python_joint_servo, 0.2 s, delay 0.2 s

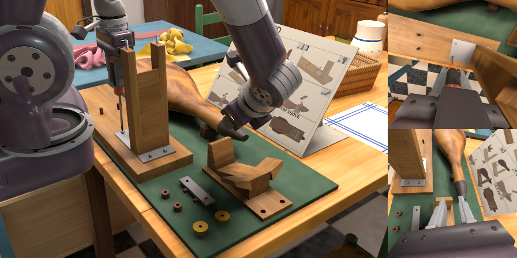R joints 18 11 71 69 68 53 10, 451 -139 923, 24 70 -67, 94 -1 33, 30. L joints -13 1 34 124 0 22 16, 307 131 958, -1 0 -100, 4 -100 0, 30. Torso joints 729. Base. Camera -29 -690 1310, 49 72 -50, 82 -57 -1
right.servo_j([0.307, 0.196, 1.241, 1.208, 1.182, 0.927, 0.172])
right.gripper.move(0.030)
left.servo_j([-0.233, 0.026, 0.587, 2.159, -0.004, 0.376, 0.273])
left.gripper.move(0.030)
torso.move(0.729)
base.move(0.000, 0.000, 0.000)

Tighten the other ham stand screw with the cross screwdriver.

left.servo_j([-0.227, 0.029, 0.597, 2.161, 0.005, 0.354, 0.415])
left.gripper.move(0.000)
